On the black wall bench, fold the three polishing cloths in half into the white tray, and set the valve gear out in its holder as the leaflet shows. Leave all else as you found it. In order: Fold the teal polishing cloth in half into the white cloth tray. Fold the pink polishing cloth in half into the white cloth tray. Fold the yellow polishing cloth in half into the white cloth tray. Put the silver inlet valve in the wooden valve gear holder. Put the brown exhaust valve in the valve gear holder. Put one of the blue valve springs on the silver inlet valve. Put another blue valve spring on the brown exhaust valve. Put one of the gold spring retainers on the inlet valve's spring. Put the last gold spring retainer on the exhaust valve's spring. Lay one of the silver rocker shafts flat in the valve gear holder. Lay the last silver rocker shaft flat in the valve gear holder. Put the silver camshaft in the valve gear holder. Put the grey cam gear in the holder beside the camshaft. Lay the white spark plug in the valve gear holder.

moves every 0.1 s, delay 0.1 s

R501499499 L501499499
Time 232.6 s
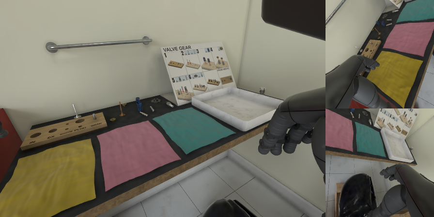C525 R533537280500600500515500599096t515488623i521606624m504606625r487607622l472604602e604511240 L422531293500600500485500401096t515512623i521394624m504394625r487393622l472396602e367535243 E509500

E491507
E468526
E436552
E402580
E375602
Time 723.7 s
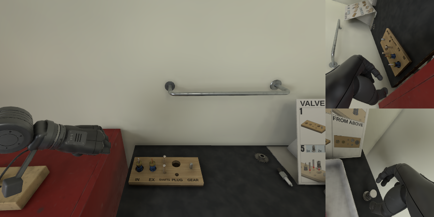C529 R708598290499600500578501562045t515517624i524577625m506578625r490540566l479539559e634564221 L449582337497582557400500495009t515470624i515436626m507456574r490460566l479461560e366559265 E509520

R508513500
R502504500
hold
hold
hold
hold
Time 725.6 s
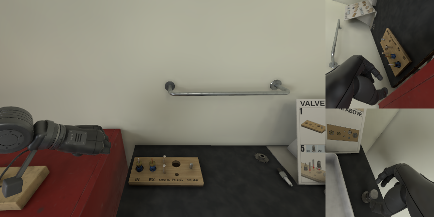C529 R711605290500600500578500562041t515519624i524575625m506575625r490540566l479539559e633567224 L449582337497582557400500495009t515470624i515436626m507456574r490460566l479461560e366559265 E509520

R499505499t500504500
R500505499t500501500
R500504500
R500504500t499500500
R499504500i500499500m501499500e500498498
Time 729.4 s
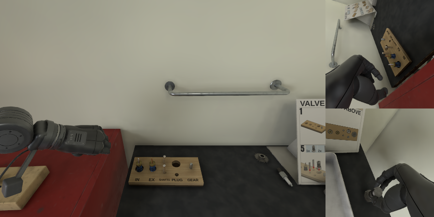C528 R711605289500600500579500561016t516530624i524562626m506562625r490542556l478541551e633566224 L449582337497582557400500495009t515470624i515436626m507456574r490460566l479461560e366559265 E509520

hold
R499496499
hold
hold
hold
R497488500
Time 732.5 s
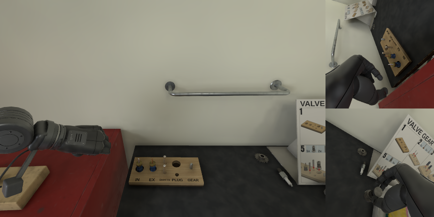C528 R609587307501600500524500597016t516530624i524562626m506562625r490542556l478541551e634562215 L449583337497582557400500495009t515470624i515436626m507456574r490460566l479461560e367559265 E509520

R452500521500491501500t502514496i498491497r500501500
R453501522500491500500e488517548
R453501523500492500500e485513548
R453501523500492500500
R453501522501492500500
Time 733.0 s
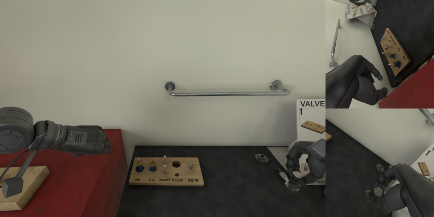C528 R586588319500600500509500600016t516530624i524562626m506561625r490543556l478541551e630572239 L449583337497582557400500495009t515470624i515436626m507456574r490460566l479461560e367559265 E509520

R453501522501491500500
R453501522501491500500
R453501522500492500500
R454500522500492500500
R454500522500492500500
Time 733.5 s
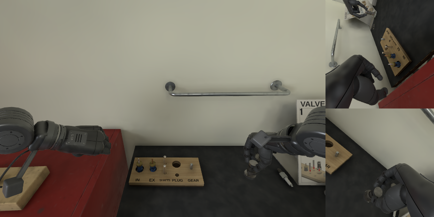C528 R563589330500600500495500600016t516530624i524562626m506561625r490543556l478541551e618577261 L449583337497582557400500495009t515470624i515436626m507456574r490460566l479461560e367559264 E509520

R454501522501492500500
R454501521501492501500
R454501522501492501500e468497529
R454501522500491500500
R454500522501491500500
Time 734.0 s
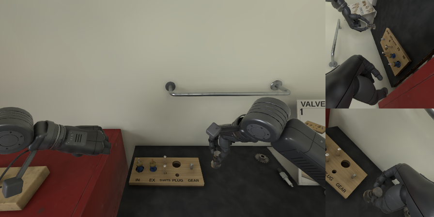C529 R540590342500600500481500598016t516530624i524562626m506561625r490543556l478541551e603577277 L449583337497582557400500495009t515470624i515436626m507456574r490460566l479461560e367559264 E509520

R454501521501492501500
R455505520501494501500
R457510517500496500500
R464511513
R474509508
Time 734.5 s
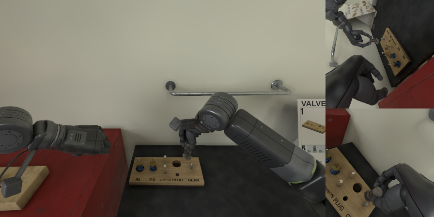C529 R518593353500600499469501595016t516530624i524562626m506561625r490543556l478541551e585576288 L449582337497582557400500495009t515470624i515436626m507456574r490460566l479461560e367558264 E509520

R487505503501500501500
hold
hold
R501498499
hold
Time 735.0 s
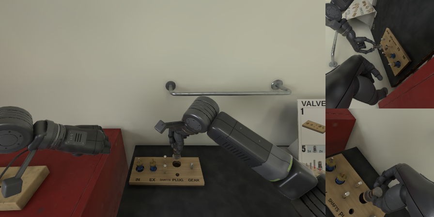C529 R510596355500600500469500595016t516530624i524562626m506561625r490543556l478541551e579577290 L449582336497582557400500495009t515470624i515436626m507456574r490460566l479461560e367558264 E509520

Rt500514496
hold
R502498498
hold
hold
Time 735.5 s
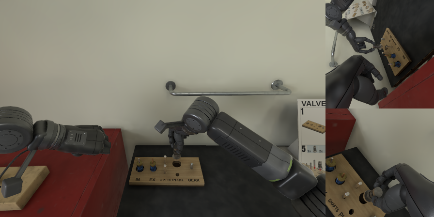C529 R510596355500600500469500595016t516530624i524561626m506561625r490543556l478541551e579577290 L449582337497582557400500495009t515470624i515436626m507456574r490460566l479461560e367558264 E509520

R501499499
hold
hold
R501499499
R501501499
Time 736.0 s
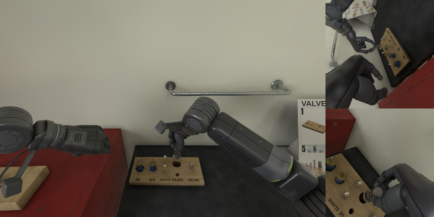C529 R511596355500600500469500595016t515530624i524561626m506561625r490543556l478541551e579577290 L449582337497582557400500495009t515470624i515436626m507456574r490460566l479461560e367558264 E509520

R502503499
R502505499
R501505499
R501505498
R501504498500500499500
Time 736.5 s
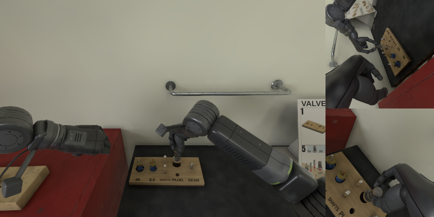C529 R511599355500600500469500595016t515530624i524561626m506561625r490543556l478541551e579578290 L449582337497582557400500495009t515470624i515436626m507456574r490460566l479461560e367558264 E509520

R501504499
R501504499
R501505499
R501504499
R501504499
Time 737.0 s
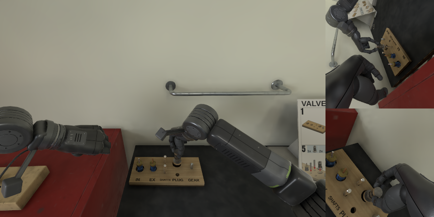C529 R511602355501600500469501595016t515530624i524561626m506561625r490543556l478541551e580580289 L449582337497582557400500495009t515470624i515436626m507456574r490460566l479461560e367558264 E509520

hold
hold
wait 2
R501499499501500501500
R501500499501500502500
R501501499501500503500
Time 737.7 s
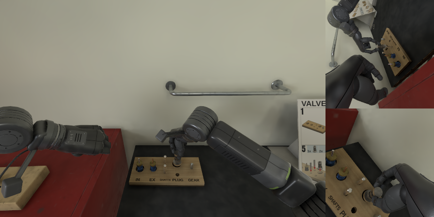C529 R511603355500600500469500595016t515530624i524561626m506561625r490543556l478541551e580581289 L449582337497582557400500495009t515470624i515436626m507456574r490460566l479461560e367558264 E509520

R500500499501500502500
hold
hold
hold
hold
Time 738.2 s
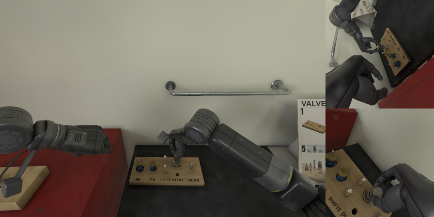C529 R511604355498600501469498595016t515530624i524561626m506561625r490543556l478541551e581582288 L449582337497582557400500495009t515470624i515436626m507456574r490460566l479461560e367558264 E509520

hold
R501500498e502498500
R501501498
R501501499
R501500499
R501501499
R501501499
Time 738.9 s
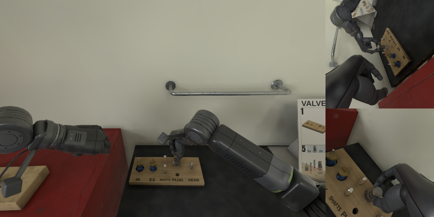C529 R511605355498600501469498595016t515530624i524561626m506561625r490543556l478541551e581582288 L449582336497582557400500495009t515470624i515436626m507456574r490460566l479461560e367558264 E509520

R501501499
R501501499
R501501499
hold
R501500499
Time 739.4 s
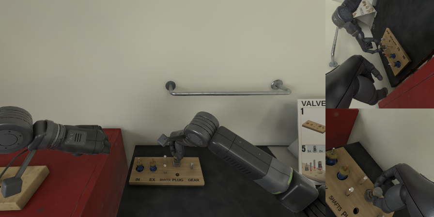C529 R511606355498600501469498595016t515530624i524561626m506561625r490543556l478541551e581583287 L449582336497582557400500495009t515470624i515436626m507456574r490460566l479461560e367558264 E509520

R501501499
hold
R501501499
hold
R500501499
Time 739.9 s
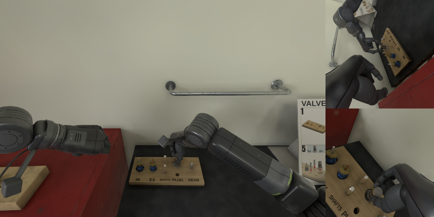C529 R511608355498600501469498595016t515530624i524561626m506561625r490543556l478541551e581583287 L449582336497582557400500495009t515470624i515436626m507456574r490460566l479461560e367558264 E509520

R500500499
R501501498
R501498499
R501498499
hold
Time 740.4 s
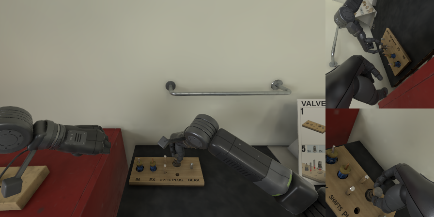C529 R511608355498600501469498595016t515530624i524561626m506562625r490543556l478541551e581584287 L449582337497582557400500495009t515470624i515436626m507456574r490460566l479461560e367558264 E509520

hold
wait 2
Rt501509498i499495499m499496499
Rt500501500i500499500m500499500
Rt500499500i500501500m500501500
Rt500499500i500501500m501501500
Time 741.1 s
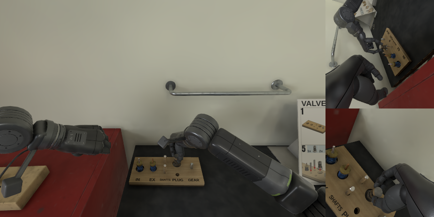C529 R511608355498600501469498595017t515530625i524562626m506562626r490543556l478541551e581584287 L449582337497582557400500495009t515470624i515436626m507456574r490460566l479461560e367558264 E509520

Rt500498500i500502500m500502500
Rt500498500i500503500m500503500
Rt500493499i500508499m500508499r500499502l500499502
Rt500495500r500497504l500499503
Rm500505500r500498506l501497504
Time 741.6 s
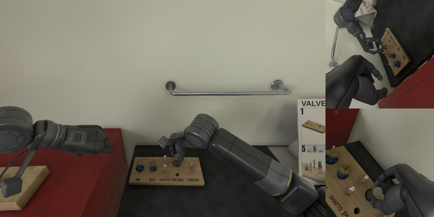C529 R511608355498600501469498595029t515524624i524568625m507569625r490542557l478541552e581584287 L449582337497582557400500495009t515470624i515436626m507456574r490460566l479461560e367558264 E509520

Rt500499500r500499504l501499505
hold
Rr500500502l500500503
Rr500500502
Rr500500502l500500502
Rr500500502
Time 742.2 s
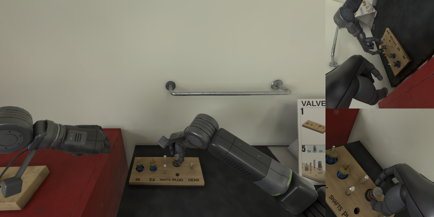C529 R511608355498600501469498595034t515522624i524571625m506572625r490540564l478539559e581584287 L449582337497582557400500495009t515470624i515436626m507456574r490460566l479461560e367558264 E509520

Rr500500502
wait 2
R501493498
R501485499t500499500i500501500m500501500
R506479499501502501500
R512478500500504501500
R524485501500508500500
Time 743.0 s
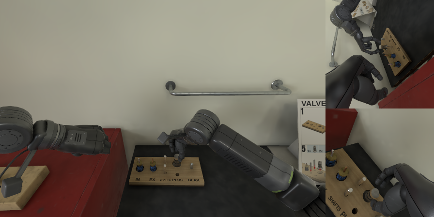C529 R511604355498600502470498595036t515522624i524572625m507572625r490540566l478539559e582582288 L449582337497582557400500495009t515470624i515436626m507456574r490460566l479461560e367558264 E509520

R533494502500511499500t500499500
R539501503500513500500
R541503503499513500500
R541502503499514500500
R541502502500514499500i500501500m500501500
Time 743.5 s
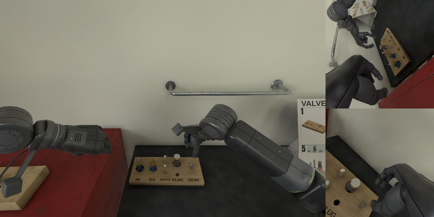C529 R527601356498600501487498599037t515521624i524572625m507573625r490540566l478539559e589581285 L449582337497582557400500495009t515470624i515436626m507456574r490460566l479461560e367558264 E509520

R540503502500514499500e518499490
R541503502500513500500e518498490
R540502503500513500500
R541502503500514500500t500499500
R540503503499514499500
